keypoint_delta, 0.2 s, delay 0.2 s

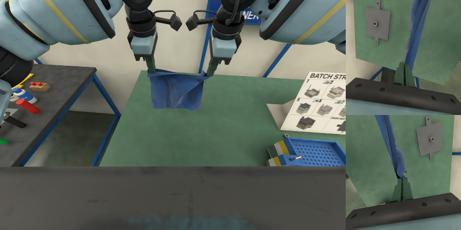R 130 235 352, 1 99 15, 9 -15 98, 2. L -73 236 371, 2 99 16, -8 16 -98, 2. Base. Head 0 54. Camera 567, 0 81 58, 100 0 0

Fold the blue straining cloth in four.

R500500500500501496500499504 L500500500499501496500499505 E500500
